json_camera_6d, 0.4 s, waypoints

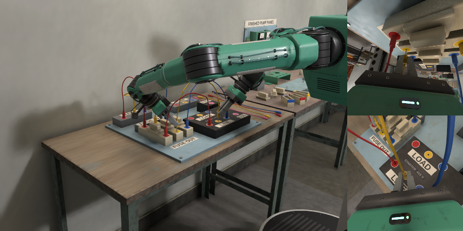R 204 -16 1431, -63 76 15, -18 -34 92, 11. L 4 28 1327, 65 65 40, -22 -34 91, 11. Base. Camera 558, 2 -94 -34
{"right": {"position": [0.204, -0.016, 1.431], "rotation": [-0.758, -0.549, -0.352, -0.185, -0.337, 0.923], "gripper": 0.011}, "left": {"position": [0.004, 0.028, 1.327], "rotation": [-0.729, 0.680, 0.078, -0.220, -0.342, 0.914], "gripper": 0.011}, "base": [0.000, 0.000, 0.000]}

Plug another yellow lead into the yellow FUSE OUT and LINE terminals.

{"right": {"position": [0.204, -0.003, 1.436], "rotation": [-0.758, -0.549, -0.353, -0.185, -0.338, 0.923], "gripper": 0.000}, "left": {"position": [0.005, 0.041, 1.332], "rotation": [-0.730, 0.679, 0.077, -0.221, -0.342, 0.913], "gripper": 0.000}, "base": [0.000, 0.000, 0.000]}
